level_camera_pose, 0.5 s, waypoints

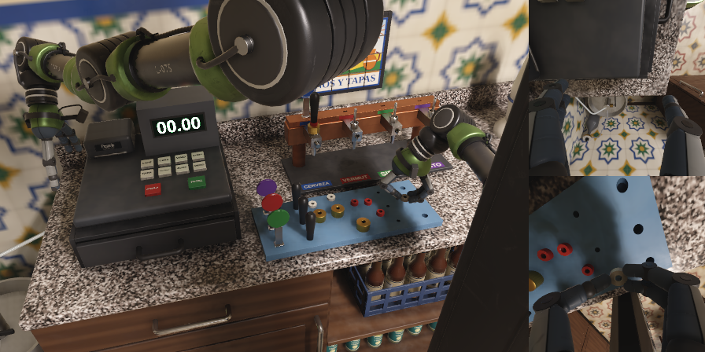R 331 717 834, 0 100 0, 99 0 -14, 14, tips 0 -16 129, 12 15 131, -12 15 131. L -477 537 784, 0 100 0, 9 0 -100, 126, tips 0 75 145, 12 -74 147, -12 -74 147. Base. Camera 1687, -2 60 80, 100 4 0
R583679458500600500599500486014t500500500i500500500m500500500 L381634446500600500509500400126t500500500i500500500m500500500 B500500500

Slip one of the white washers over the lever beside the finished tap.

R564644495499600501599501487011t500502499i500499499m500499499
